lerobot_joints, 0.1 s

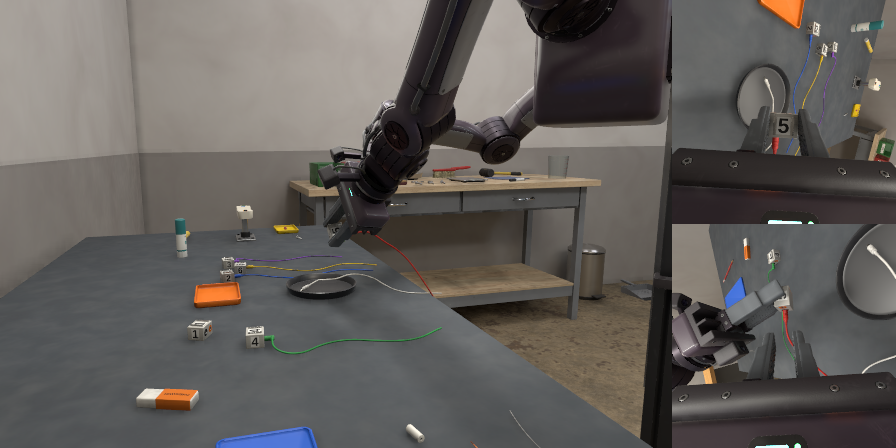R joints 46 4 -60 80 -67 -8 -69, 390 219 161, -24 76 -60, 39 -50 -78, 18. L joints 56 100 -110 134 11 -22 -31, 402 290 130, 72 -20 -66, 57 -37 73, 29. Torso joints 835. Camera -85 935 277, 59 -79 -16, -80 -60 -1
{"right_j1.pos": 46.4, "right_j2.pos": 4.1, "right_j3.pos": -59.6, "right_j4.pos": 80.4, "right_j5.pos": -66.6, "right_j6.pos": -7.7, "right_j7.pos": -69.3, "right_grip.pos": 17, "left_j1.pos": 56.4, "left_j2.pos": 100.0, "left_j3.pos": -109.8, "left_j4.pos": 134.3, "left_j5.pos": 10.9, "left_j6.pos": -21.9, "left_j7.pos": -31.5, "left_grip.pos": 26, "t1.pos": 834.7}

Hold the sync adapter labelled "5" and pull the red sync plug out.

{"right_j1.pos": 46.4, "right_j2.pos": 2.4, "right_j3.pos": -60.7, "right_j4.pos": 78.1, "right_j5.pos": -65.5, "right_j6.pos": -7.8, "right_j7.pos": -69.9, "right_grip.pos": 17, "left_j1.pos": 56.5, "left_j2.pos": 100.0, "left_j3.pos": -109.8, "left_j4.pos": 134.3, "left_j5.pos": 10.8, "left_j6.pos": -21.8, "left_j7.pos": -31.4, "left_grip.pos": 0, "t1.pos": 834.7}
